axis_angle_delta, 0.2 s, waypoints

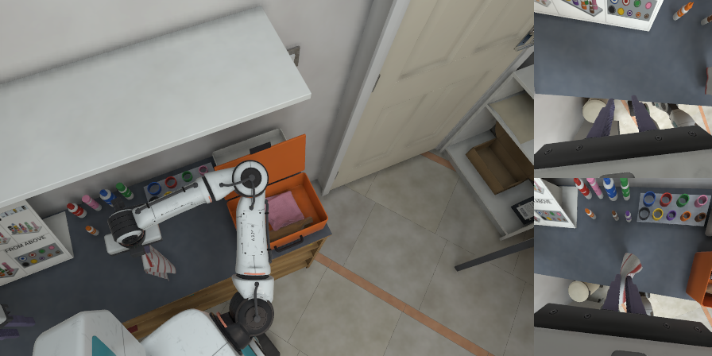R 394 -106 262, 12 12 -99, -33 -93 -16, 12. L 457 288 192, -4 -8 -100, -5 -100 9, 40. Base. Camera -13 -242 1281, 31 -26 -91, -65 -76 -1

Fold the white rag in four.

right position: -1.0 -1.7 1.8; rotation: 0.88 -0.36 0.30 1.7; gripper: 0.8
left position: 0.0 0.0 0.0; rotation: -0.14 0.12 0.98 0.1
base: 0.0 0.0 0.0
